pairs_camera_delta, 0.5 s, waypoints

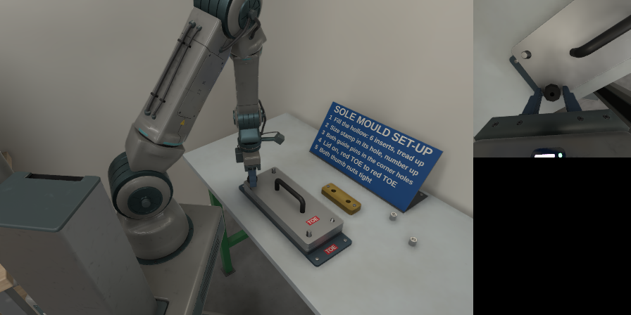R 50 65 981, 8 80 59, 7 59 -81, 41. Base. Camera 711, -9 -80 -59

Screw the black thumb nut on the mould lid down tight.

position x=+0 y=+0 z=+0 rotation rx=-5.3 ry=-48.4 rz=-35.8 | base forward=+0 left=+0 turn_left=+0.0
